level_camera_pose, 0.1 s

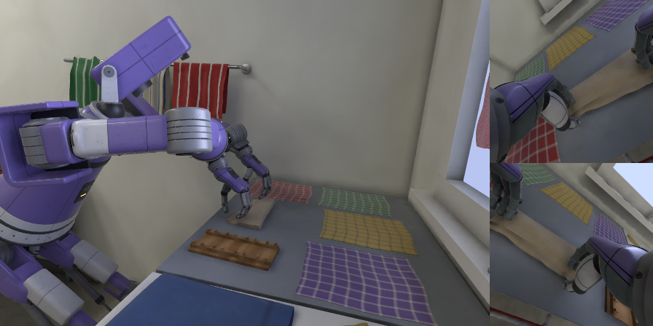R -13 348 911, -7 100 2, 94 7 -33, 30, tips 15 24 124, 21 69 125, 4 70 125, -12 70 121. L 56 341 1074, -6 100 2, -95 -7 29, 30, tips 15 -24 124, 21 -70 126, 4 -69 125, -13 -69 122. Base. Camera 1157, 1 21 98, 100 -6 0
R497587478493600502594507467030t500500500i500500500m500500500r500500500 L514585518494600502405493529030t500500500i500500500m500500500r500500500 B500500500

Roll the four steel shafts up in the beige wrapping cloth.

R496587478492600503594509467030t500499500m500500501r499500501 L513585519491600503405491529030i500499500m500499500r500499501
